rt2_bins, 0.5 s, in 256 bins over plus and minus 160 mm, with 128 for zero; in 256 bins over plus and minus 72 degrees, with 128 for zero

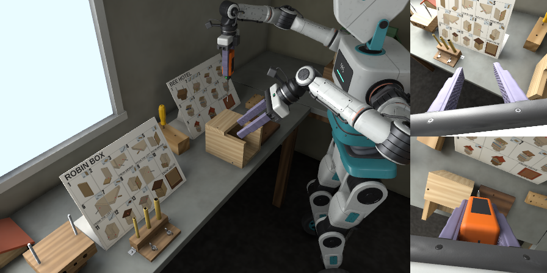R 573 -160 340, -1 0 -100, -36 -93 0, 42. L 516 282 355, 70 0 -71, 0 -100 0, 59. Base. Camera 558 1159 985, 7 -79 -61, -100 -8 -1

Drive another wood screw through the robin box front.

0 128 128 128 128 127 129 191 128 128 128 128 128 128 137 128 128 153
